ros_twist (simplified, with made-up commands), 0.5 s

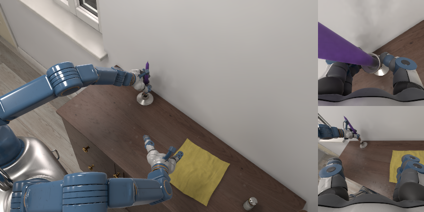R 480 -282 291, 68 59 -45, 44 -81 -39, 115, tips 0 -72 116, 15 70 117, -15 70 117. L 721 82 153, 75 -9 -66, -31 -92 -24, 32, tips 0 29 115, 15 -25 117, -15 -28 118. Camera 85 -583 1286, 43 38 -82, 74 -67 8

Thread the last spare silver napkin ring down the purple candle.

right_twist: {linear: {x: 0.000, y: 0.000, z: 0.000}, angular: {x: 0.00, y: 0.00, z: 0.00}}
right_gripper: {position: 0.115}
right_thumb: {thumb_x: 0.000, thumb_y: 0.000, thumb_z: 0.000}
right_index: {index_x: 0.000, index_y: 0.000, index_z: 0.000}
right_middle: {middle_x: 0.000, middle_y: 0.000, middle_z: 0.000}
left_twist: {linear: {x: 0.005, y: -0.003, z: -0.019}, angular: {x: 0.01, y: 0.19, z: 0.00}}
left_gripper: {position: 0.018}
left_thumb: {thumb_x: 0.000, thumb_y: 0.000, thumb_z: 0.000}
left_index: {index_x: 0.000, index_y: 0.000, index_z: 0.000}
left_middle: {middle_x: 0.000, middle_y: 0.000, middle_z: 0.000}
